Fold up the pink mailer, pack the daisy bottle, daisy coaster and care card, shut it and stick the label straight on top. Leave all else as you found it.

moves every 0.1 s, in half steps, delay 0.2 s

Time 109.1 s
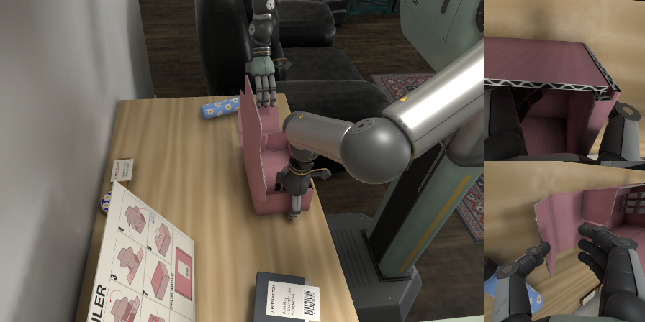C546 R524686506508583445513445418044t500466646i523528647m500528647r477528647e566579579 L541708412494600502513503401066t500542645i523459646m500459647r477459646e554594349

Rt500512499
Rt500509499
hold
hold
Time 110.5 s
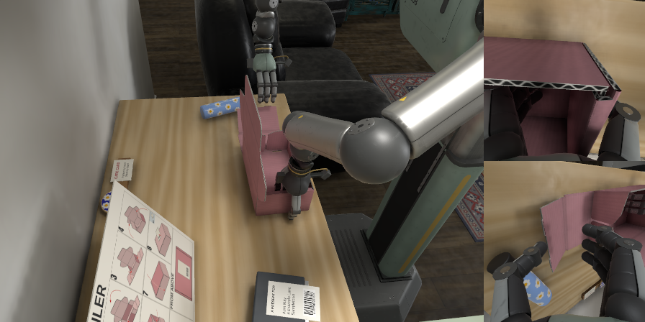C546 R525688513504583444516444418053t500464645i523535647m500535647r477535647e571578582 L541708412494600502513503401066t500542645i523459646m500459647r477459646e554594349

R504534490r500506500
R507526487500500503500
R507518484
R508520477500500503500
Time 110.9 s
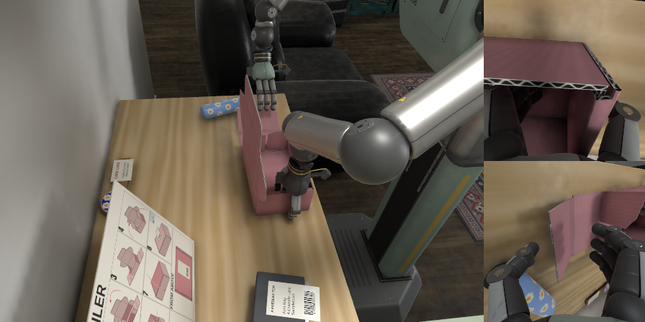C546 R525696511505583444516444419077t500452645i523547647m500547647r477547647e568583579 L541708412495600503513503401066t500542645i523459646m500459647r477459646e554594349

R506522469
R507514459 Li500485503
R507504448
R511500443e482510484
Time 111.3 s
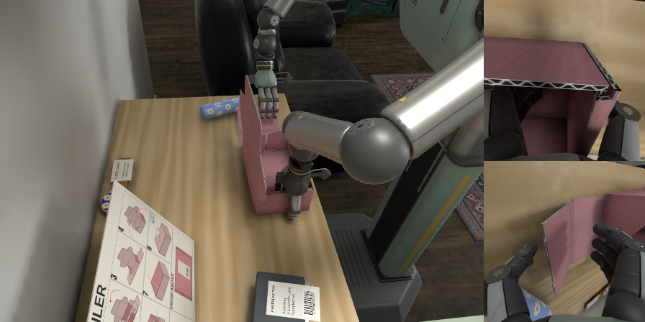C546 R526701507503583444517444419080t500451645i523548647m500548647r477548647e567586577 L541708412495600502513503401066t500542645i523459646m500459647r477459646e554594349

R510500445e480510483 Li500484502
R507500456e486510486
R506498469
R504490482
